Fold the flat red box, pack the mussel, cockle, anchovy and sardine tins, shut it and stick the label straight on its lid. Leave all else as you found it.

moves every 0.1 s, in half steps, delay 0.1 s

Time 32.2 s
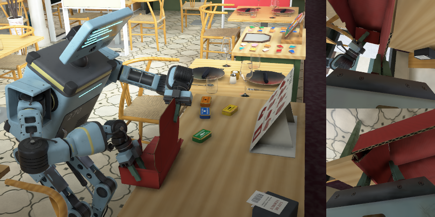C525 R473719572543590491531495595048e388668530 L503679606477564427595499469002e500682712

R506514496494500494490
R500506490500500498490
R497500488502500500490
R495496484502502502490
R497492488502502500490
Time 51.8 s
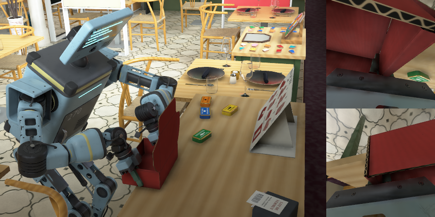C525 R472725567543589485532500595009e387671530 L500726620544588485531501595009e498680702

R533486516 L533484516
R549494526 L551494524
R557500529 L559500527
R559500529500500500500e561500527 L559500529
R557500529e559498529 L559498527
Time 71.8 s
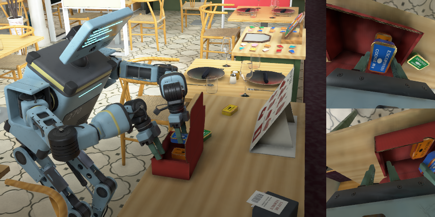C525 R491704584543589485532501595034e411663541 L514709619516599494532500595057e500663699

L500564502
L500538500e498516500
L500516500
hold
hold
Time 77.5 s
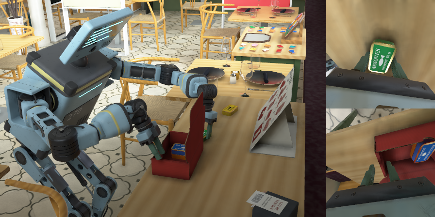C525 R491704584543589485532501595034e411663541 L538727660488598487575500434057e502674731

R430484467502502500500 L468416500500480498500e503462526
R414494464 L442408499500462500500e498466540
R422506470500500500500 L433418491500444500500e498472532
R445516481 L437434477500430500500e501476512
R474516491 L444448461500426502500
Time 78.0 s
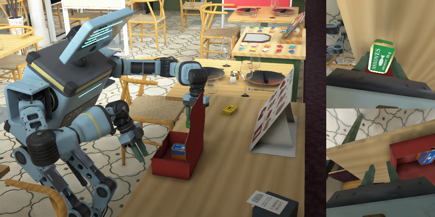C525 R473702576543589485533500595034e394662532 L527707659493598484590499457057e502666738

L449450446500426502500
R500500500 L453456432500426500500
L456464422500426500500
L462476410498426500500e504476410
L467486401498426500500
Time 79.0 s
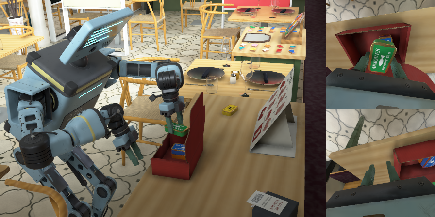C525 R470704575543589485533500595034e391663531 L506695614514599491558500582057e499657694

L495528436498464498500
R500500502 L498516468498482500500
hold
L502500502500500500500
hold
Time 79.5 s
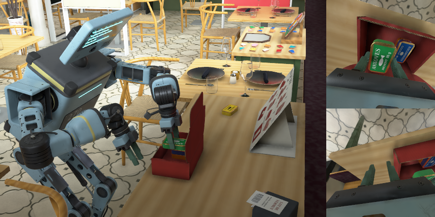C525 R470704575543589485533500595034e391663531 L505702599516598494532500595057e491658678

L502502500
L506518496
L508540494500498500500
L508564496
L506580498
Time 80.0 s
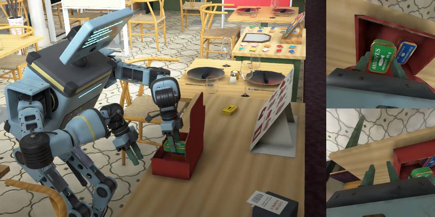C525 R470704575543589485533500595034e391663531 L506706598516599495531500595057e491661678

L504580498
L502570498e494530500
L500548500
L498528500
L500512500
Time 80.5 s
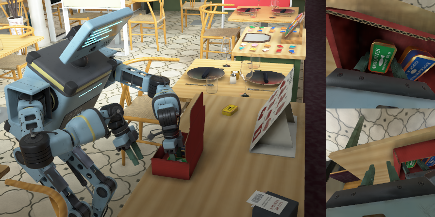C525 R470704575543589485533500595034e391662531 L507725597516599495531500595057e490670677

L500504500
hold
hold
L500500500
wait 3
L500500500500500500515
hold
hold
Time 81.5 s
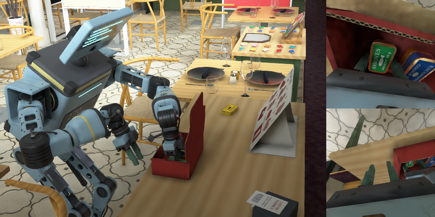C525 R470704575543589485533500595034e391663531 L507726597516598494531500595061e489671677

hold
L500490500
L500468500
L500436500
L500402500
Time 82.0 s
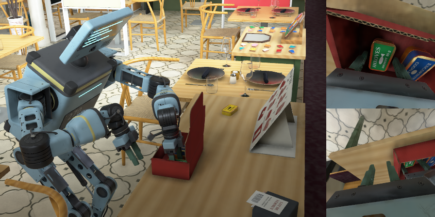C525 R470704575543589485533500595034e391663531 L507723597516598494531500595072e490669677

L501386516500498500516
L506396548500496500500e528446541
L514418581502490498500e539458570
L519446607502480498500e542480588
L526468621502470496500e541484604
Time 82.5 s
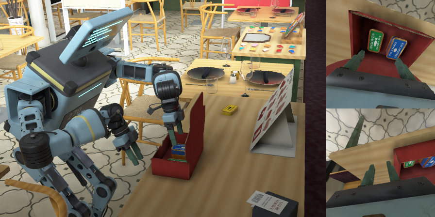C525 R470704575543589485532500595034e391663531 L508697607518598495527500596088e496656686

L530482625502462496500e533474609
L534492626504460496500e523464609
L538496626504462496500e515472607
L540504626502464496500e507488610
L544506624502466496500
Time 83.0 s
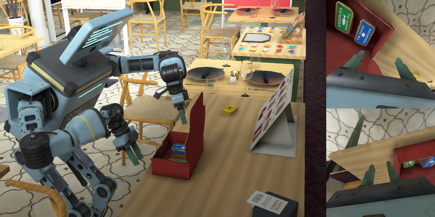C525 R470705575543589485533500595034e391663531 L517692641522597503495498600088e504650715

L548506620502468496500
L552516618504468498500
L556514613502468496500
L560516613502470496500e482504577
L563518609502472496500
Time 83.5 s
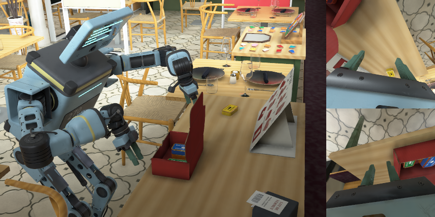C525 R470705575543589485533500595034e391662531 L530694674524596512464498593088e502652742

L569522607502472496500
L573524603502470496500
L579526596502470496500
L583528592502472496500e491506520
L586532586502474496500e498504504
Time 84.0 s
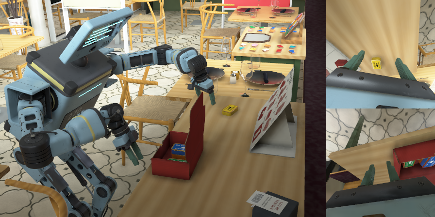C525 R470704575543589485533500595034e391663531 L550700703523595520439498580088e497655757

L592532580502476494500
L598534573502476496500
L591534564502480496500
L572526547502484496500
L548518530502490496500
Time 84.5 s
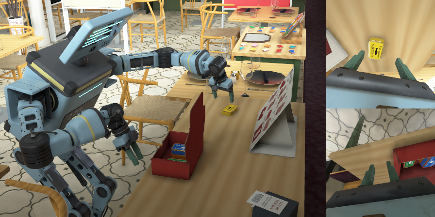C525 R470704575543589485533500595034e391663531 L575710725520594526423499563088e499658752

L523506511
hold
L502500496
L502500496500500500500
L500500498
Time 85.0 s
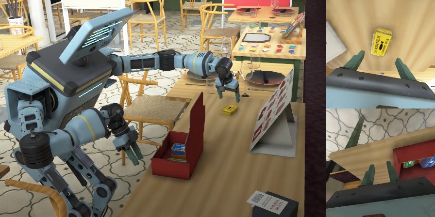C525 R470704575543589485532500595034e391663531 L581712729521594527420500560088e500659747

hold
L502506500
L504522496
L506540494
L506556496
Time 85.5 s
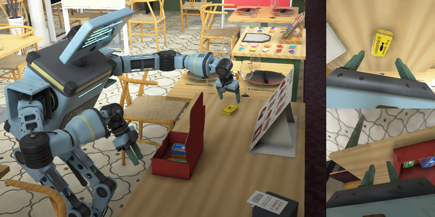C525 R470704575543589485533500595034e391663531 L582714728520594527420500560088e501660746

L506560498500502500500
L502546500
L500526500
L500510498
hold
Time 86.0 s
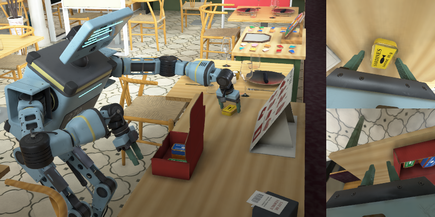C525 R470704575543589485533500595034e391663531 L583726728520594527420500560088e501666743

L500500500500500500463
hold
hold
hold
hold
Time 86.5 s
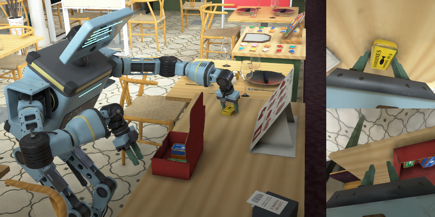C525 R470704575543589485533500595034e391663531 L583727728520594527420500560058e501666743

hold
L500500500500500500493
L500500500500500500504
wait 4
L500474500
L496446496
L481422481e495462522
L460410466500504500500e494460532
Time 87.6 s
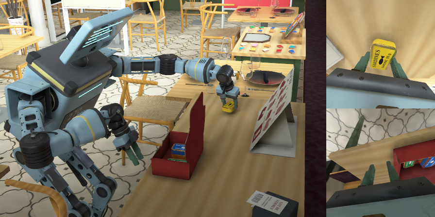C525 R470704575543589485533500595034e391663531 L582719727520594527420500560057e501664744

L443418449500514500500e490466539
L433434435500524500500e488474537
L426446426500532500500e489480529
L424454420500536502500e493484516
L422464416500536502500e498488504
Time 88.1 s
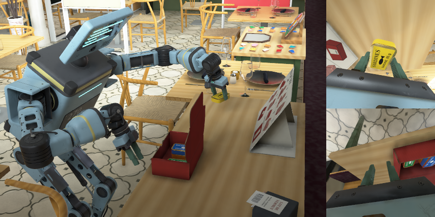C525 R470704575543589485532500595034e391663531 L565700710526594523434501575057e498655754

L424470412500536500500e504490492
L424476410500534502500e507492482
L425478408500534502500e511492471
L425482406500534500500e512490463
L427488403500532500500e514492455
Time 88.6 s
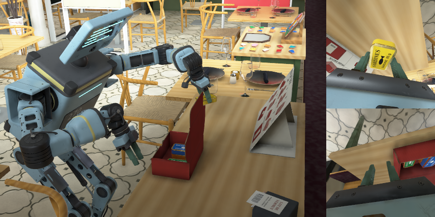C525 R470704575543589485533500595034e391663531 L544692686532594513462500593057e499653751

L429490401498532502500e515490443
L431494399498532502500
L435498399500530500500
L437502397500530500500
L441504395500532500500e506494422
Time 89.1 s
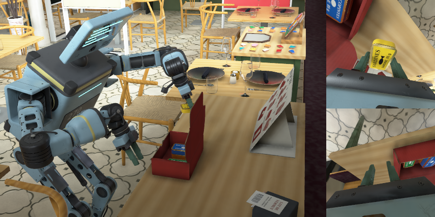C525 R470704575543589485533500595034e391662531 L525691659534594503491500600057e503651735

L445506393500532500500e502492416
L449510392500532500500
L453516390500530500500
L460516386498530500500
L466522388498528500500e482508411
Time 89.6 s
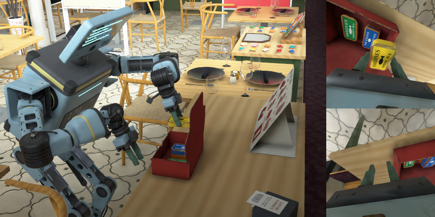C525 R470704575543589485533500595034e391662531 L510694628533594493521499598057e503651711

L476526387498518500500e473506405
L485526391e465508402
L492522410
L495518438
L499508470
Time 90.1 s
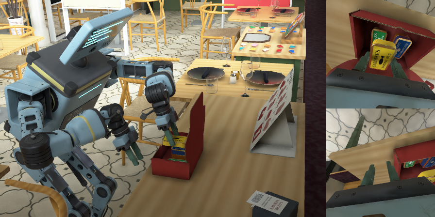C525 R470705575543589485533500595034e391663531 L505700601532594489531500595057e495654685

L502504492
hold
hold
L508522498
L516546495
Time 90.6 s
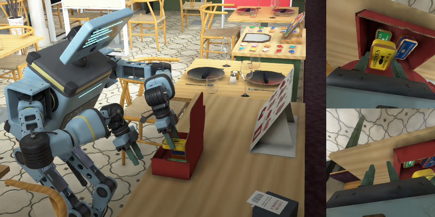C525 R470704575543589485532500595034e391663531 L505702598532594489531501595057e493655681

L512570495
L504580498e498538500
L500566500e498528500
L500538502
L500518500
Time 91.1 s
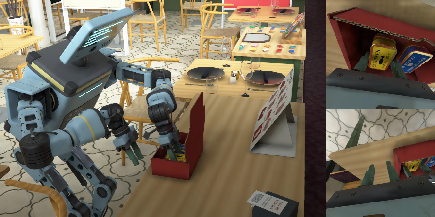C525 R470704575543589485533500595034e391663531 L507719597532594489531500595057e493663681

hold
L500502500
hold
L500500500
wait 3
R500480500 L500500500500500500515
R500460498 L500496500
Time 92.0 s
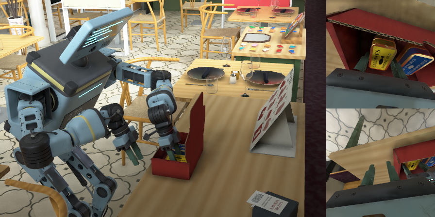C525 R470704575542589485533500595034e391663531 L507720597532594489531500595059e492664681

R500454500 L500474500
R500460500 L500444502
R502474500 L494412510500504500500
L489396525502510500500e513442523
L481414561502516500500e529450559
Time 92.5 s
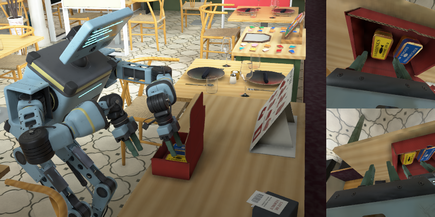C525 R470694575543589485532500595034e392659531 L506706599532594488533500594072e493659682

L473444593500518500500
L479470593500514500500
R500498500 L487480569500508500500
L494494536
hold
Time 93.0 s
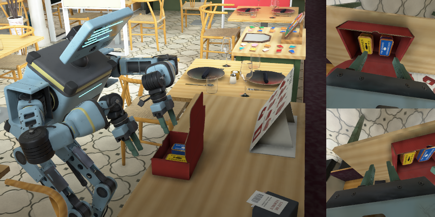C525 R470694575543589485532500595034e392658531 L501694619531594484544500590072e501652701

hold
L500502500
hold
hold
L500500500 B501502505
B504509519
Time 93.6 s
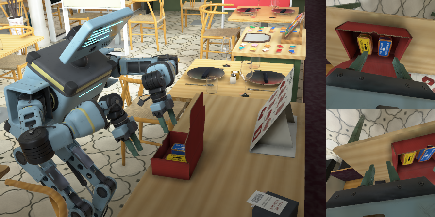C525 R470694575543589485532500595034e392659531 L501694620531594485544500590072e501652703

B507517536
B509521545
B509519542
B506512526
hold
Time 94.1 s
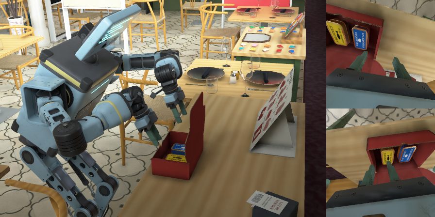C525 R490695596544589491519501598034e416659540 L516694644532594489532500595072e504652724

hold
hold
hold
hold
hold
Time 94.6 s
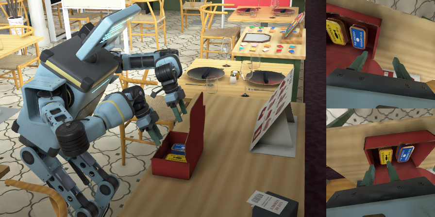C525 R490694596544589491519500598034e419659541 L515694644533594489532500595072e504652726

hold
R507488484500486500511 L508488498498514500473
R514474465500472500500 L516476499498530498500
R519468443500456500500 L526466503496546496500
R524470427500444498500 L532460508496558496500
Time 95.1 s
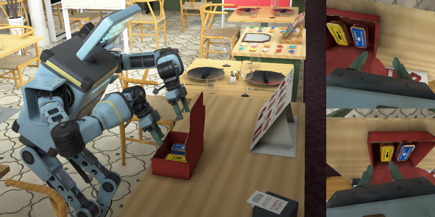C525 R492691591545589498504500600045e416658539 L517690644531593483546501589072e504651729

R528474417502440498500 L539456518496560498500
R530480412500440500500 L541456522494560498500
R530484412500440500500 L543460524494562496500e498494542
R532484416500438498500 L543464524496562496500
R534482424498438498500 L543466520496562496500
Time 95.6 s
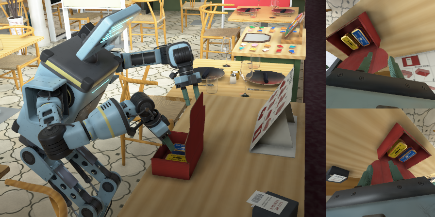C525 R500684568539589524450499587045e407658536 L529679649518591463587502549045e504650741

R537480434498438498500 L541474516494564496500
R538474458498438498500e578478534 L536484506494564496500
R537468480498440500500e584466546 L532494494496562496500
R532466500498450500500 L523502485496554496500
R527470513498462498500 L515510479496540496500
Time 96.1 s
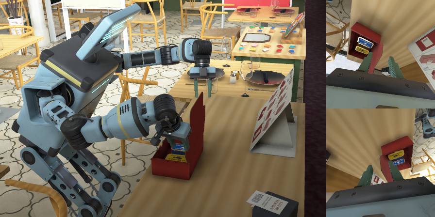C525 R510677556521588542411500545045e424654544 L539674651496589454600501493045e504651740

R517478513498476498500 L507506484498524496500
hold
hold
L500500500500500500500
hold
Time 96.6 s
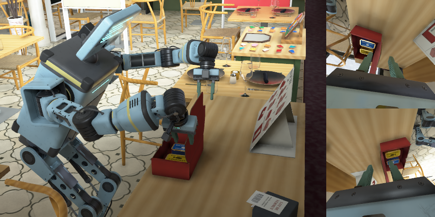C525 R512673558516588544405501531045e433650550 L540675648490588454597499478045e504652733

R502506502500500500495 L500504498500500500495
R503520512500500502500 L498520490500502502500
R503536522502498504490 L495540482500502502490
R505556530 L493558472502502502500
R508562534 L492562468502502502500
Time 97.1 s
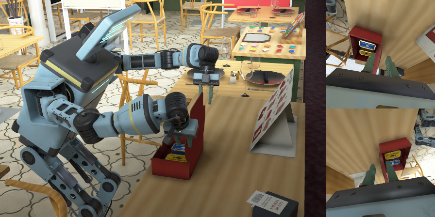C525 R513679561514588545405499531030e433652550 L540681645489588454597500476031e504655732

R505548526 L493548474500502502500e499518484
R503528516500500500470 L495528486498500500470
L500512496500500500500
L500504500
R500500500
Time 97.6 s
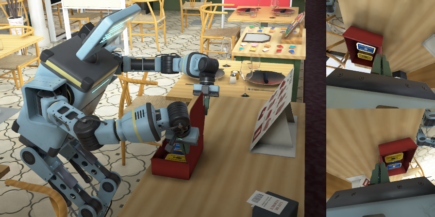C525 R514688566513588545405499531003e433659550 L538690641487588455597501475003e504659729

R498500500500504500500 L498500500500496500500
R492500504500522500500 L494500500500488500500
R484500507500542500500e450504464 L490500500500476500500
R479500513500558500500e436502459 L480500501500452500500
R477500517500568500500e436504463 L472500499502434500500
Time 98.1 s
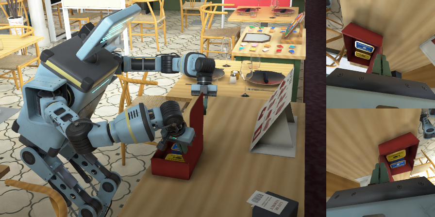C525 R512688567523588540414499551002e427659545 L537690641494588454599501490002e504660732

R477498523500574502500e443496471 L470500495502426500500
R479498527500576502500 L470500491502424500500
R485498529500576502500 L471500485502424500500
R489498531500576502500 L475500481502424502500
R494498532500574500500 L477500479502424500500
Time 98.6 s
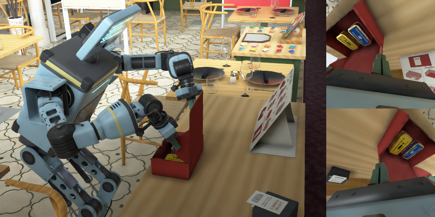C525 R507688573544589515469499595002e413658538 L528690639526589462582501557002e505657736

R496500534498574498500e533504514 L477500477500422498500
R498500534498574494500e543510520 L479502477498426494500
R498504532497566488500e541508520 L481506479495434488500
R493508526497552480500e527508515 L481510485491448480500
R487514519493530470500 L478514493487468473500
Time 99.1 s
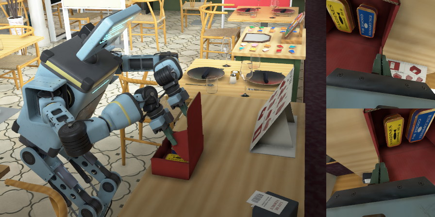C525 R505689582550585482535500594002e421659542 L522691633551585485528500596002e503653719

R481518513490514464500 L478520501486486465500
R478522509488504461500 L478524505488494461500
R478522507488498463500 L480524507490500460500
R482520505489494471500 L484522509494506466500
R488516503491490478500 L490516508499508476500
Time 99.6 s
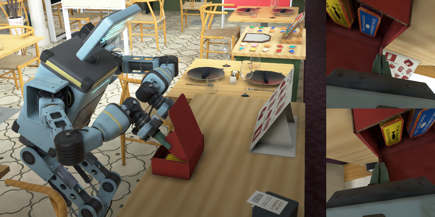C525 R500695585573561469542495590002e416667540 L516697634576561480521506598002e502658716

L496508504499504488500
R498500502500498498500
L502500500502500498500
hold
R498498502500496500520 L502500502502504498500
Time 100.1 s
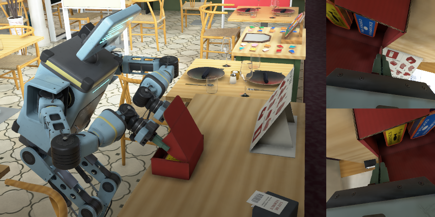C525 R499697585578555469539496592002e412670539 L516698634580555477524505597002e503659717

R494498500496490500500 L504500508508516496500
R486498501494486504500 L505500512512522493500
R470500505501492518500e486476491 L504500508508514496500
R457496514509498528500
R445490519512500535500
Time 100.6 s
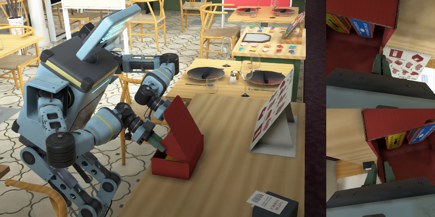C525 R494696586575561474533500594022e409667537 L516698636578555471536498593002e504657723

R443472515512492537500
R460432502505468526500
R485404485501446512500
R518400467498438504500
R548406460498438502540
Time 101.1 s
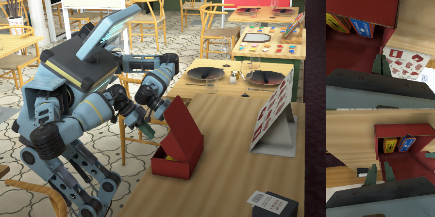C525 R484680586563578496505501600022e401657534 L516698636578555471536498593002e504657723

R567412471498438504540e526472507
R576414492498434504540
R583424524498434502540
R585438552498434502500 L500500500
R576462578498434502500
